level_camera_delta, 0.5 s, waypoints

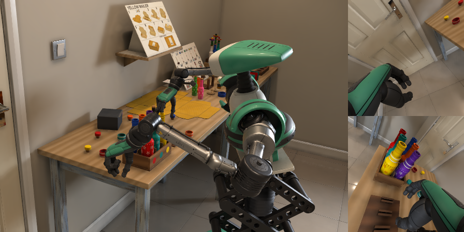R -2 690 1769, 1 100 -2, -73 -1 -69, 57, tips 15 11 125, 24 83 125, 6 82 125, -10 40 66, -21 39 60. L -143 629 1090, 0 100 0, 94 0 -34, 13, tips 15 -33 124, 24 -61 125, 6 -61 125, -10 -40 66, -21 -40 59. Base. Camera 822, 2 36 93, 100 -5 0

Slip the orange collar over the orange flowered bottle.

R621579556502455502501t500500500i500500500m500500500l500500500 L500500500t500501500m500500500r500500500l500500500 B500500500
